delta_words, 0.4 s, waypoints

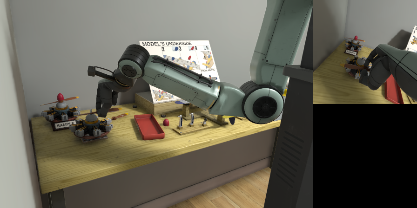R -186 278 739, -33 94 6, -30 -16 94, 5, tips 22 38 128, 24 71 131, 8 54 76, -14 51 67. Camera 1196, 1 31 95, 100 -2 0

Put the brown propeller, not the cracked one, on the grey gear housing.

R left 37 up 10 away 50 tipnear 1 ccw 12 tipright 4 close 5t501505498i500494497m500500500r500500500
